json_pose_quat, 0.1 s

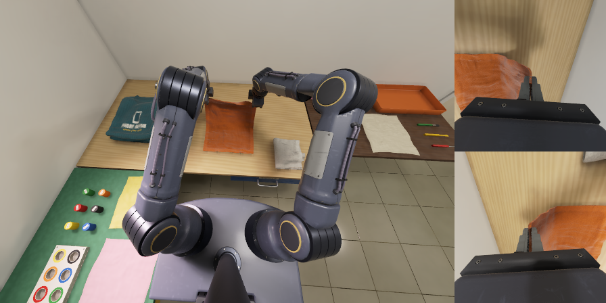R 668 -111 968, 43 0 -90, -90 1 -43, 6. L 679 145 966, 43 -1 -90, 90 -1 43, 3. Base. Head 3 60. Camera 41 3 1545, 49 3 -87, 5 -100 0
{"right": {"position": [0.668, -0.111, 0.968], "rotation": [0.154, -0.685, 0.695, -0.155], "gripper": 0.006}, "left": {"position": [0.679, 0.145, 0.966], "rotation": [0.157, 0.695, 0.685, 0.154], "gripper": 0.003}, "base": [0.000, 0.000, 0.000], "head": [0.051, 1.052]}

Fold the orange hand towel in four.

{"right": {"position": [0.649, -0.109, 0.969], "rotation": [0.154, -0.685, 0.695, -0.154], "gripper": 0.007}, "left": {"position": [0.662, 0.147, 0.968], "rotation": [0.156, 0.695, 0.685, 0.153], "gripper": 0.000}, "head": [0.054, 1.052]}
